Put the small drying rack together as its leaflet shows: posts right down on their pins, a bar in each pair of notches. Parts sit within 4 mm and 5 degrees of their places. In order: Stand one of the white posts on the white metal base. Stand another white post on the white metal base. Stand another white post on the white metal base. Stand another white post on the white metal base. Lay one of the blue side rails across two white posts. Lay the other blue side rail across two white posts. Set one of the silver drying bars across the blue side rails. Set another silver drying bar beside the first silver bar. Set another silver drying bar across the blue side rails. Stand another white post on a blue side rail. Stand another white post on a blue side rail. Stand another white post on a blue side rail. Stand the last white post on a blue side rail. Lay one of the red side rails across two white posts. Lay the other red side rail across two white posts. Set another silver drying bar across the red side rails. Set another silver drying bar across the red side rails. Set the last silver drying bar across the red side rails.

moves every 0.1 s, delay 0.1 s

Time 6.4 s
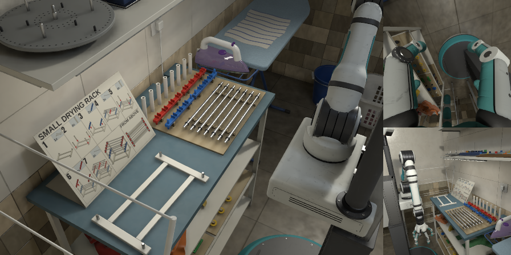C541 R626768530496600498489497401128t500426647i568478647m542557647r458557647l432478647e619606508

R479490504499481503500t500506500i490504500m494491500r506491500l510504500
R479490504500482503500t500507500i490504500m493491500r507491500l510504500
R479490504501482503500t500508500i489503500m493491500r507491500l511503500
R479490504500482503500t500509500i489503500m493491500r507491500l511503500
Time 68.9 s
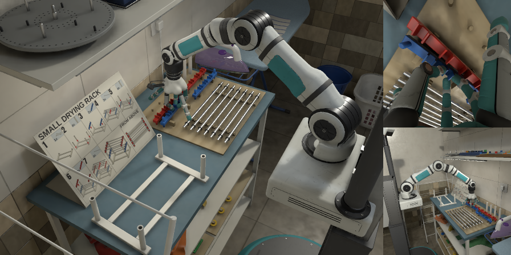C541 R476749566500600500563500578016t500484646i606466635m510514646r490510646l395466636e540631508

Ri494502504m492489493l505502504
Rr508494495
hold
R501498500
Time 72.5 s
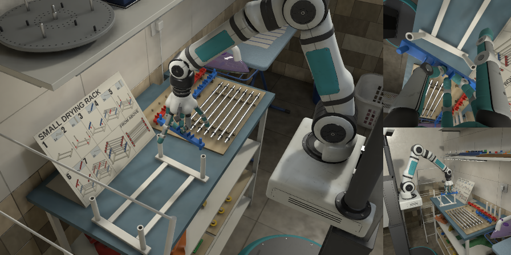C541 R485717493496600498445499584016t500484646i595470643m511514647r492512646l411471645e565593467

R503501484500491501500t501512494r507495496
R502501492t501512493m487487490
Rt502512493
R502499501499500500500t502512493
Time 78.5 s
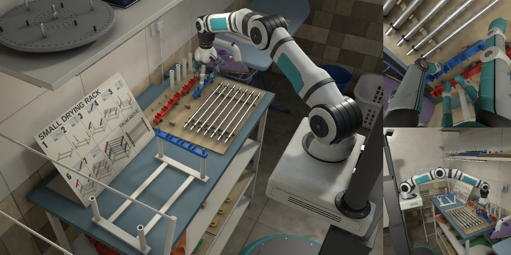C541 R510741612500600499413501549034t500475646i607465634m515520646r485520646l387463629e557643528

hold
hold
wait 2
R500499499
hold
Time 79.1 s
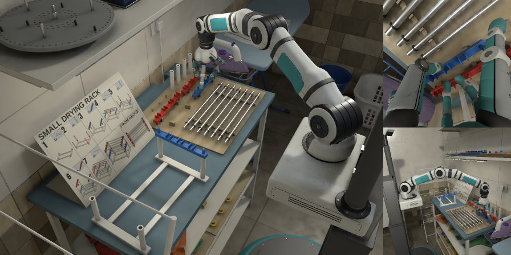C541 R510741612500600500413501549034t500475646i607465634m515520646r485520646l387463629e557643528

hold
hold
R500506499
R500513500501500501500
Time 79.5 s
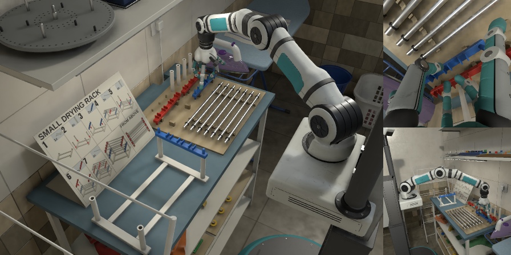C541 R509742612500600500413501549034t500475646i607465634m515520646r485520646l387463629e556644528

R500517500
R501517499t500501500i506498495m499499500r501499500
R501515498t500504500m497496500r503496500
R501511499
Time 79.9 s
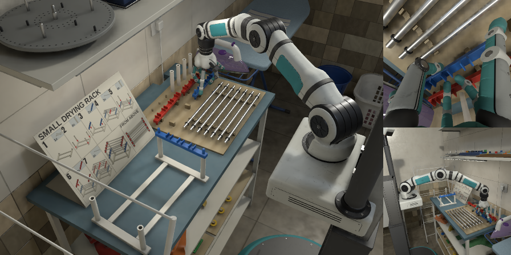C541 R509750612500600500413500549032t500476646i609464632m514520647r486519647l387463629e556647529

R501506499t500504500m497496500r503496500
Rt500504500m497496500r503496500
Rt500504500m497496500r503496500
Rt500504501m497496500r503496500
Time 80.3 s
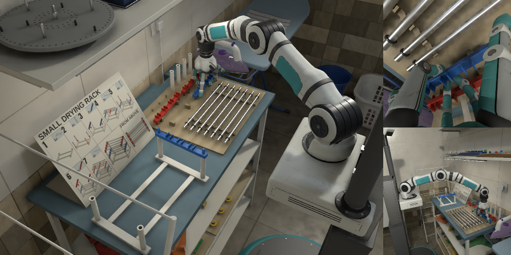C541 R509752612500600500413499549022t500481646i611464631m511515647r489515647l387463629e556648530

Rt500499500m500499499r501499499
Rt500510494i500500499m495492494r506492494l503501502
R500498499t500520486i498501502m489485488r511484488l506502505
R500491499t500527481i495502505m486480485r513480485l506502505
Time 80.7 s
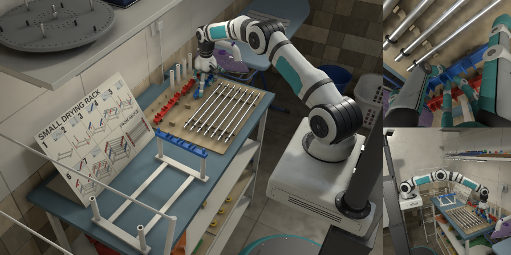C541 R509751612500600500413500549017t500482646i609464633m509513645r492513645l390464631e556648530

R500484498i494502505l506502505
R498479491500498500500t500525483i494502505m490481487l506502505
R495477482500496500500i495502504r510481487l506502505
R489474469500493500500i496501503l506502504
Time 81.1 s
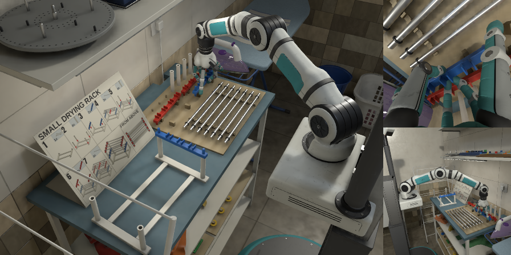C541 R508744608499600500411499546015t500483645i603466638m507513645r493513645l397466637e556641527

R485475458500491500500i497501502m491481487r509481487l506502504
R483477452500490500500l507502504
R484478451499490499500l507502504
R484479451499490499500i498501501r509480487l507502504
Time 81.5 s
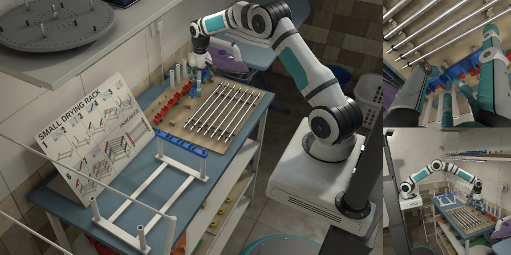C541 R501734589500600500406500533015t500483645i600468640m507513645r493513645l404469642e554624515

R483479452500489500500i497501502m492481488l506502503
R483480452500489500500
R483481451499489500500i496501502r508480487l503501501
R483482451499489500500i498501501m492480487
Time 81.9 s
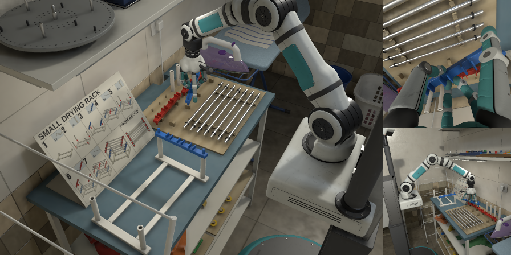C541 R493725567500600501401500517015t500483645i597469642m507513645r493513645l410471645e554612502

R483483451499490500500
R483484451499490500500t500525482i498501501m493480487
R483485450499489500500
R483486450499489500500
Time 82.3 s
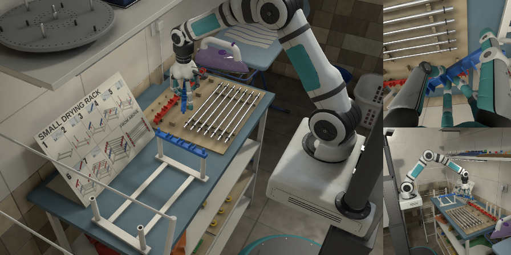C541 R485719546500600500400500500015t500483645i594470643m508512645r492512645l411471645e554605490

R483488450500489500500i497501501r507479486
R483489450500489500500
R483489450499489500500
R483490450499489500500i498501501m494480487
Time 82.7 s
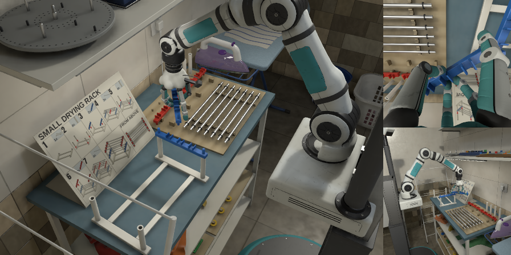C541 R476714523500600501401500483015t500483645i591471644m508512645r492512645l411471645e554601480

R483492450499489500500
R483493450499489500500
R483494450499488500500r506479487
R483496449500488500500
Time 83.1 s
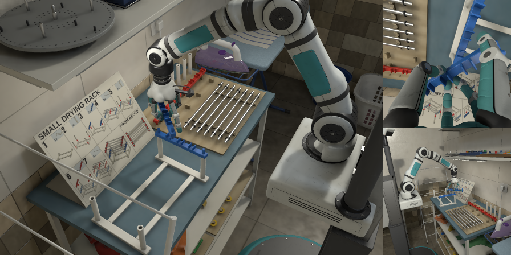C541 R468711501500600500406501466015t500483645i590471645m508512645r492512645l411471645e553599471

R482497449500489500500m495480488r505479487
R483498450499489500500
R483499450499489500500
R483500450499489501500
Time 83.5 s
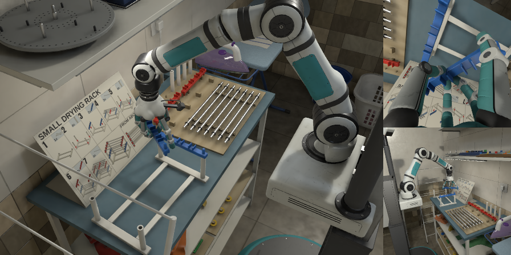C541 R460711478501600501413501451015t500483645i590471645m508512645r492512645l411471645e549601464

R483501449499489501500
R483503449499489500500
R483504450500488500500t500526482m496480488r505479487
R483505450500488501500
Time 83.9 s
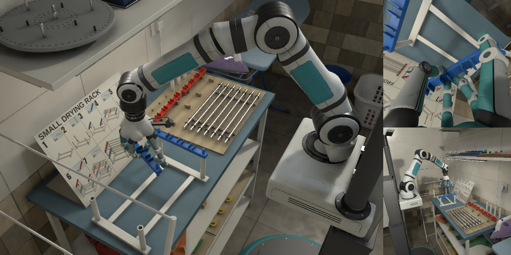C541 R451713456501600501423501436015t500483645i590471645m508512645r492512645l411471645e543605456

R483505450499489501500
R483506450499489500500
R484507451499489500500
R484508453499490501500m497480489r504479488
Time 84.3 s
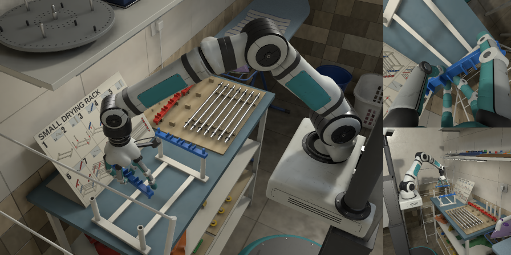C541 R443716433501600500435501424015t500483645i590471645m508512645r492512645l411471645e535612447

R486508456500490501500
R489508466500492500500
R493508477499495500500
R497504489
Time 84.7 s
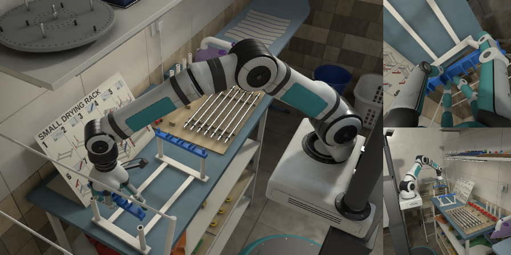C541 R437720418501600500444501417015t500483645i590471645m508512645r492512645l411471645e530619440

R500500497
Rm498480489r503478488
hold
hold
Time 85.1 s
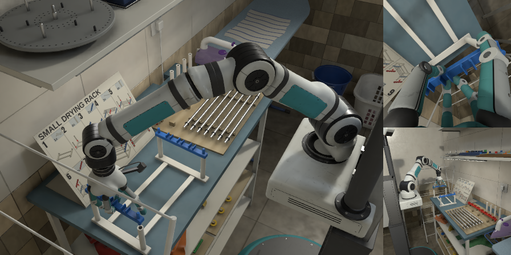C541 R437721417501600500445500417015t500483645i590471645m508512645r492512645l411471645e529620439

hold
R502498501
R503498502
hold
hold
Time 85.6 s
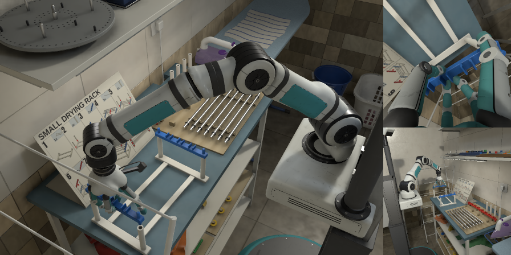C541 R437721417501600500444500417015t500483645i590471645m508512645r492512645l411471645e530619440

Rt500527481m499480489r502478487
hold
R501502500501499501500
R501508499502499502500
R501511499
R501509500501500501500m500480490r501478488
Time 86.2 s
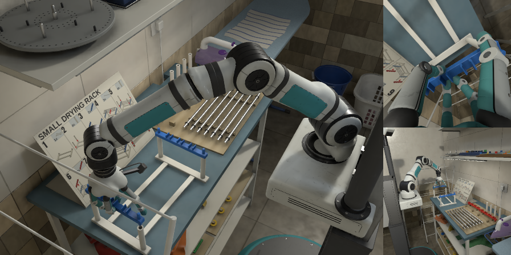C541 R437723417499600502445501416015t500483645i590471645m508512645r492512645l411471645e529620439

R501507501
R502507500
R502507500
R501507500
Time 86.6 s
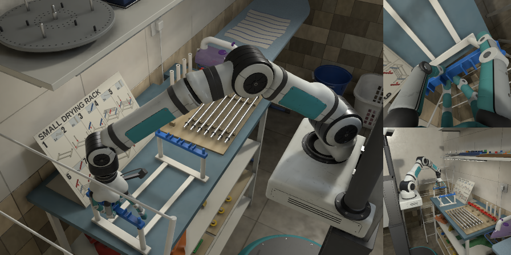C541 R437727417499600502445501416015t500483645i590471645m508512645r492512645l411471645e528622438

R501505500
hold
hold
Rt500521486m497486493r504485491
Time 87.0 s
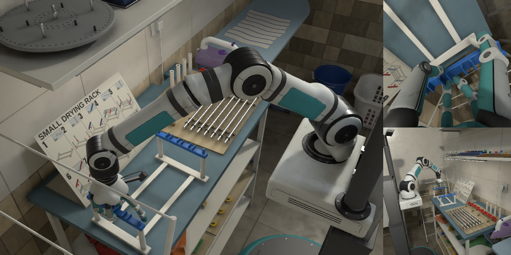C541 R437729417499600502445501416015t500482645i590471645m508512645r492512645l411471645e528622438

R502499501t500508496m500495498r500494498
Rt500499500m501500500r499500500
Rm501500500r499500500
Rm501500500r499500500
Rt500500499m501501500r499501500
R501499500t500498500m503502500r498502500
Rt500495500i508497496m505506500r495506500l492497496
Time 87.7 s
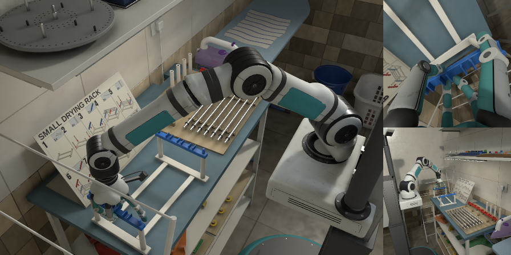C541 R437729417499600502445501416020t500480646i590471645m509514645r491514646l411471645e528622438

Rt500493500i515495491m506506500r494507500l487496493
R502497500t500500501i522492484m501500501r499500501l477493485
R502491501t500503501i517494487m499498501
R502484500500501500500t500504501m498498501r502497501
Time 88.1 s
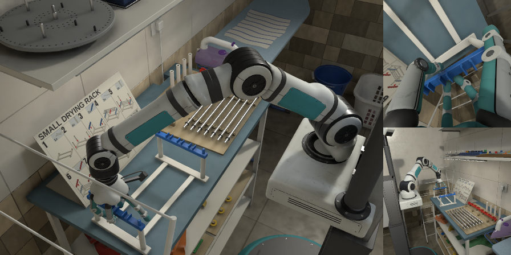C541 R437728417499600502445501416031t500475646i606466635m513518646r487518646l394466635e528622438

R503476498500505500500t500505500m498497500r502497500
R504469494500510501500t500504498i501500500m498497499r502497498
R506465492499514502500t500512494i496501504m493491495r507490495l501500501
R509463492499517502500t500501500i500501500m499500500r500499500l498499498
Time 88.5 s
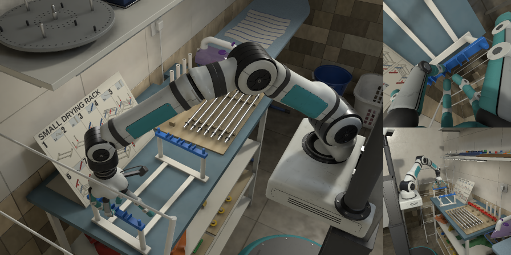C541 R438718415498600502437500423020t500481646i613463629m511515646r489514646l389464631e532616439

R514467499499518502500t500506497i499500501m497496497r503495497l500499500
R520475509499518502500t500495504i502499497m503504503r497504503l498499498
R527484523499518501500t500497502i504498496
R533491533500517501500i503499497
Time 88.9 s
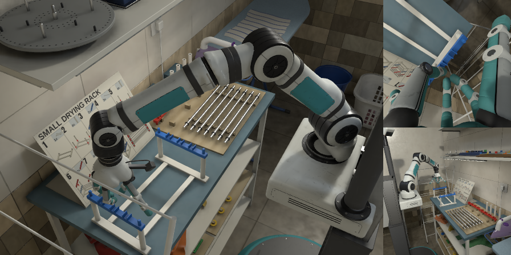C541 R445705417495600502418497443014t500485645i610464632m509512645r491511645l388463630e542606442

R536498539500515502500i504499497r499502501
R536502541500513501500i501500499
R535505541500511501500
R534507541500510501500
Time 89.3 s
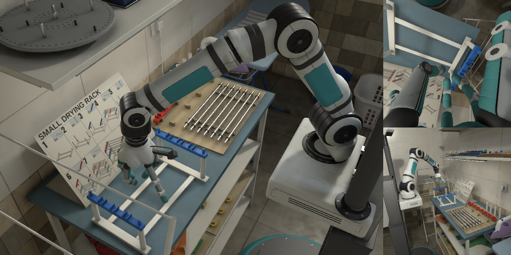C541 R460705434493600502407495462020t500482646i613463629m511515647r489514647l387463629e556596449

R534508542500509501500i501500499
R534509542500509501500i502499498
R534510542500509500500
R533510542500508500500
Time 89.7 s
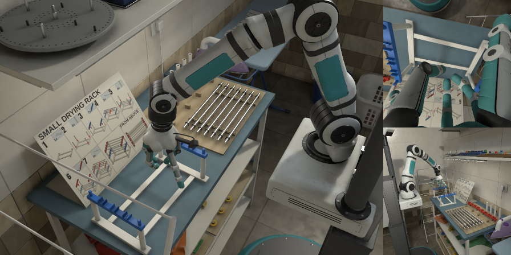C541 R474709452491600503403492476020t500482646i612464630m511515647r489514647l387463629e566591455

R532510542500508501500i501500499
R533510542501509501500
R533511542501509501500
R532511542500509501500
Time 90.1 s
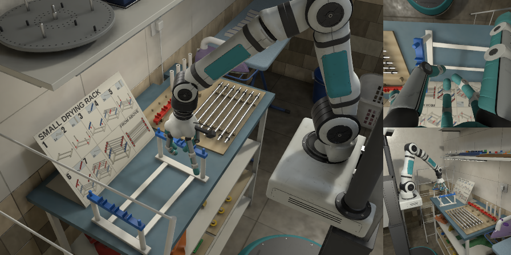C541 R488714470490599504401491489020t500482646i612464630m511515647r489514647l387463629e574589459

R532511543500509501500i502499498
R532511543500509501500
R531511543500508501500
R531512543501508501500i501500499
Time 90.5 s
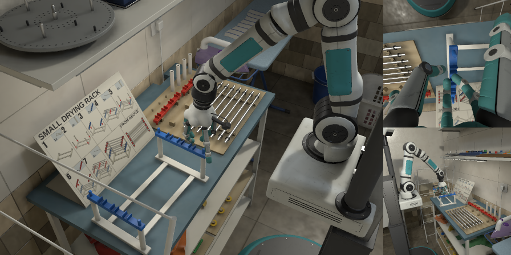C541 R502720489489599504401489502020t500482646i613463629m511515647r489514647l387463629e579588463

R531513543501509501500
R531513543500509501500
R531513543500509501500
R530513543500509501500
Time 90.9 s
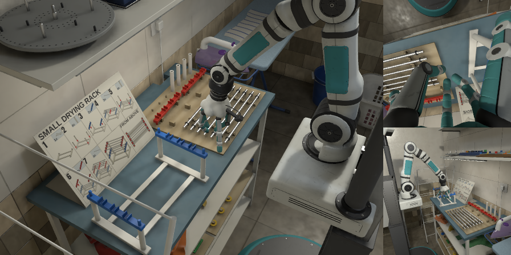C541 R515726508488599505402487516020t500482646i613463629m511515647r489514647l387463629e580588468

R530513543501509501500
R530513544501509501500
R530513543500508501500
R529514544500509501500
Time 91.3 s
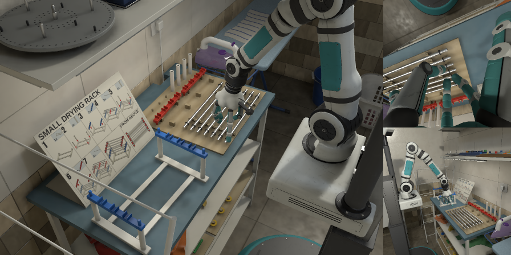C541 R528732527486599506405485529020t500482646i613463629m511515647r489514647l387463629e579590477

R529515543500509501500
R529515543500509501500
R528515541500508501500
R525515537500507500500
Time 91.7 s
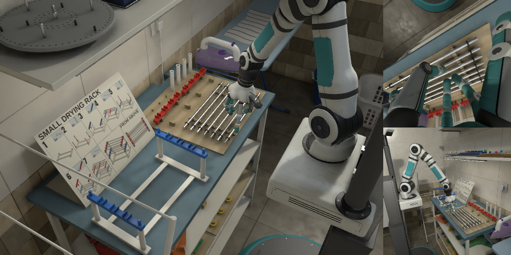C541 R541738546485599507410484541020t500482646i613463629m511515647r489514647l387463629e579595491

R520514528501506500500
R514512519501504500500
R507506509
hold
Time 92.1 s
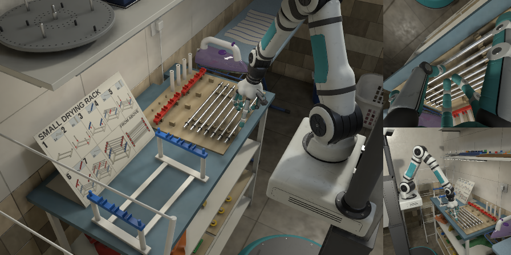C541 R549744557485599508414483548020t500482646i613463629m511515647r489514647l387463629e580599499

R500499500
hold
R501501499
R501507500500501501500
